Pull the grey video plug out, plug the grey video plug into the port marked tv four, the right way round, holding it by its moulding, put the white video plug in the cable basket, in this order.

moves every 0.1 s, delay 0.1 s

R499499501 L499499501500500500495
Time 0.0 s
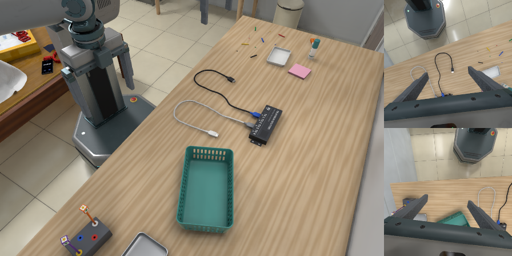C550 R448628377500600500567500574128e364574374 L524626486500600500567500574128e538571569

L501502496
L504506488499499499486
L509514475498498498500
L514521462497497496489
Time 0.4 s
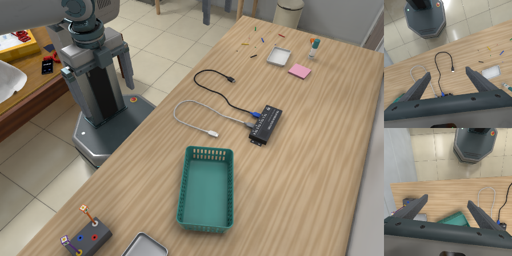C550 R448628378500600500567500574128e364574374 L525627484500600500567500574112e538571568

L517527452496496495500
L519530446495496494488
L521531444495496494500e498513455
L521531443495496494489e496514454
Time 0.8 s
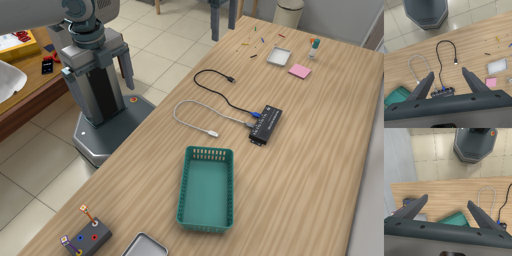C550 R448628377500600500567500574128e364574374 L531636468505600496563500577089e538575557

L522531443495496494500e494514452
L522532443495496494489
L522531443494495493500
L522532443495495493488
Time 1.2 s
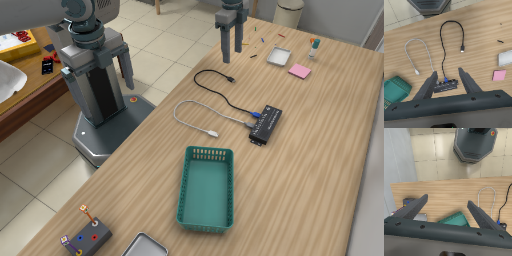C550 R448628377500600500567500574128e364574374 L539647449511599492560499580067e537579541

L521531443495496493500
L522531442495496493490
L521532443495496493500e479522449
L521535445495496493493
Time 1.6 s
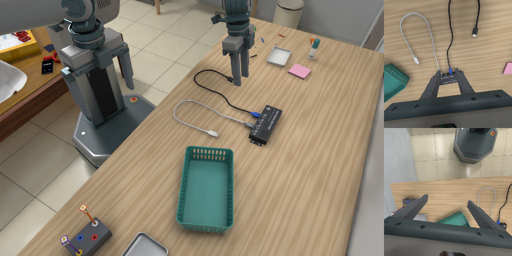C550 R448628377500600500567500574128e364574374 L546658430518598489555499583045e533586525

L519538451495496494500
L517542458496497495500
L513541470497497496500
L508535482
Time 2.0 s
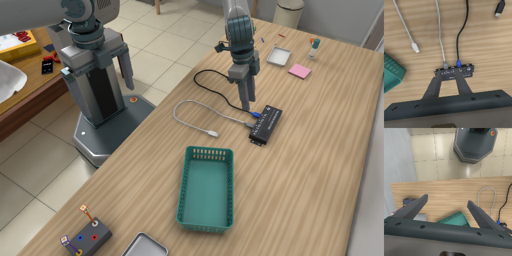C550 R448628377500600500567500574128e364574374 L552669415524596486552499585038e525595509

L503524492498499498500
L501513499
L500504501
hold
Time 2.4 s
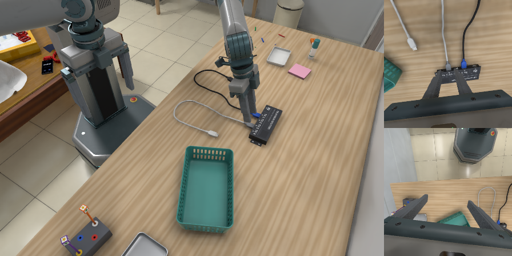C550 R448628377500600500567500574128e364574374 L554679410526595485550500586038e522602504

hold
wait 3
L499498503
hold
hold
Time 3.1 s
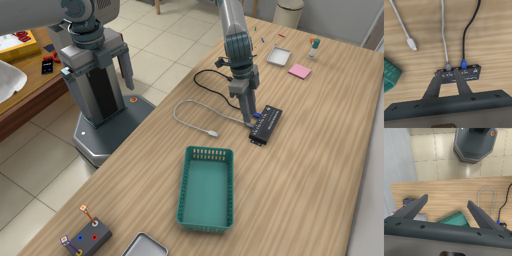C550 R448628377500600500567500574128e364574374 L554679410526595485551500586038e522602504

hold
L500500502
L502507501
L503516501
L504523501e494514493
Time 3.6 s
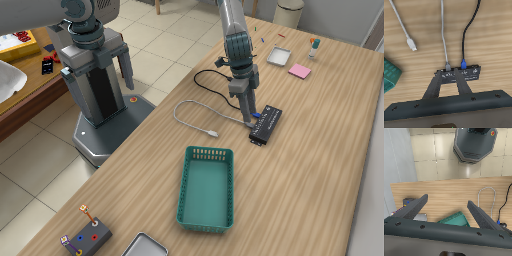C550 R448628377500600500567500574128e364574374 L554679410527595485551500586038e522602504

L503525501
L502522501
L500519502
L501512502
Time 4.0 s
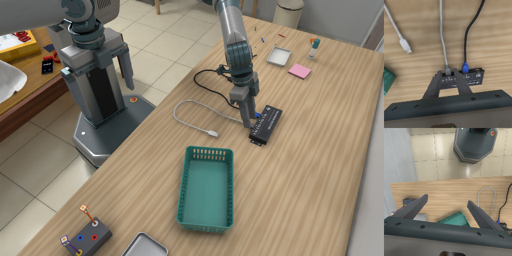C550 R448628377500600500567500574128e364574374 L555687410526595485551500586038e521607503

hold
hold
L499499502500500500461
hold
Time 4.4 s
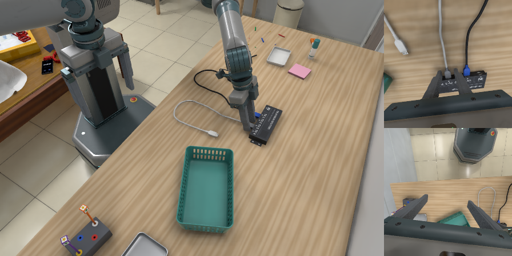C550 R448628377500600500567500574128e364574374 L555691410526595485551500586038e521609503

hold
L500499502
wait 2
L497499504
L494499506
L490499508
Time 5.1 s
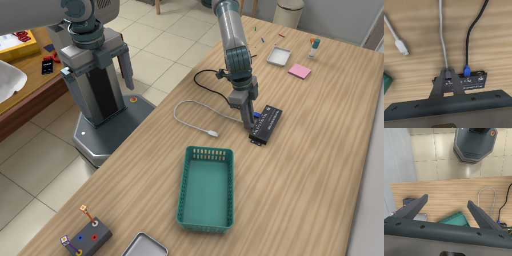C550 R448628377500600500567500574128e364574374 L555691410527595484551500586019e521609503

L486499509
L484498505501500501500
L484498499
R500499501 L488498489
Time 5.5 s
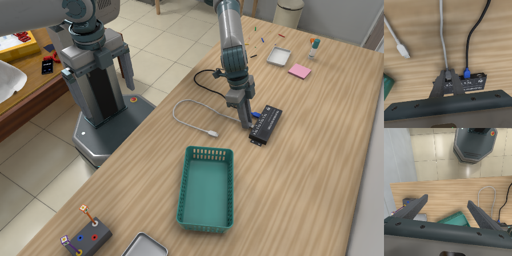C550 R448628377500600500567500574128e364574374 L552691411527595484551500586019e523608505

R501500500 L490500484
L493500485
L497499489
hold
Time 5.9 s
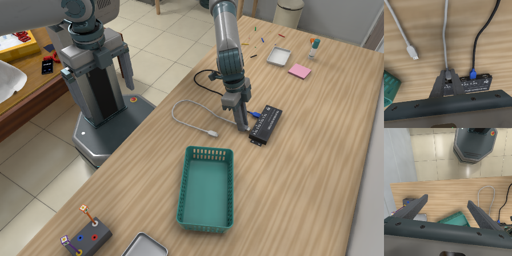C550 R448628377500600500567500574128e364574374 L549691407526595485551500586019e519609500

hold
hold
L499499501
hold
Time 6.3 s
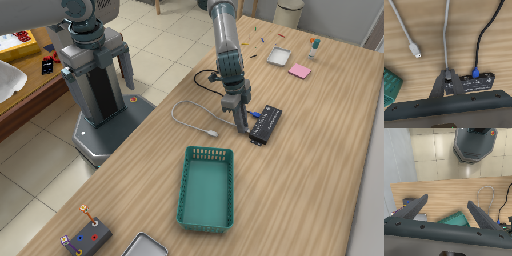C550 R448628377500600500567500574128e364574374 L548691405527595485551500586019e518609499

hold
L500499500
L501499500
L503499499
L504499499
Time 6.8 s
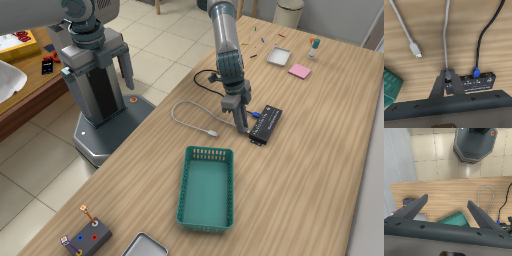C550 R448628377500600500567500574128e364574374 L549691405527595485551500586019e517609498

L505499498
L505499498
hold
L504499499
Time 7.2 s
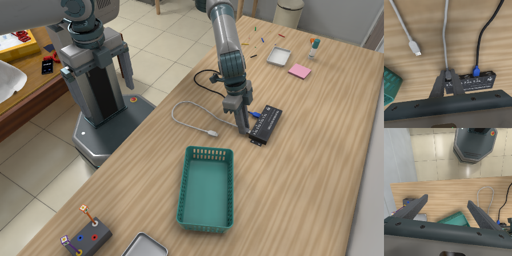C550 R448628378500600500567500574128e364574374 L550691404526595485551500586019e516610497

hold
hold
L505499498
L507499497
L509499496
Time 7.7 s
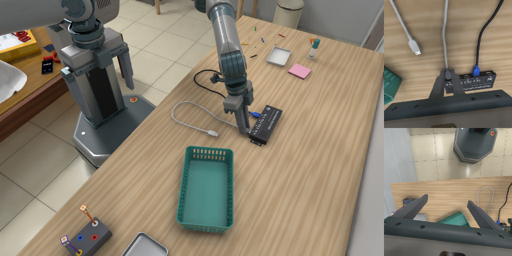C550 R448628377500600500567500574128e364574374 L550691404526595485551500586019e515610496

L510499495
hold
hold
L504499499
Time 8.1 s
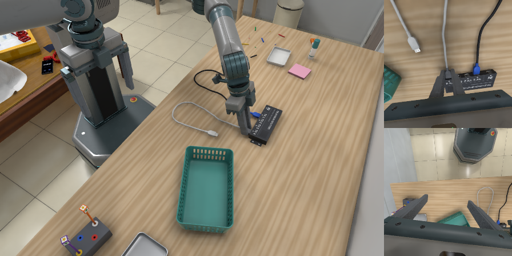C550 R448628378500600500567500574128e364574374 L551691403525596486550499586019e513611494

L502499501
L499499502
L497499503
hold
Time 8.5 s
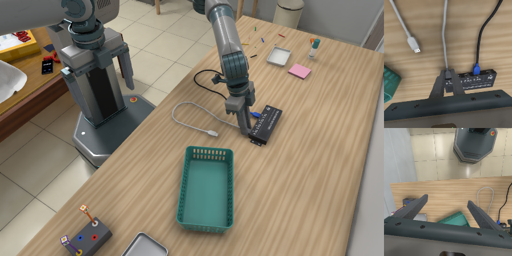C550 R448628377500600500567500574128e364574374 L551691403526595485550499586019e515611495

hold
hold
R499498502
hold
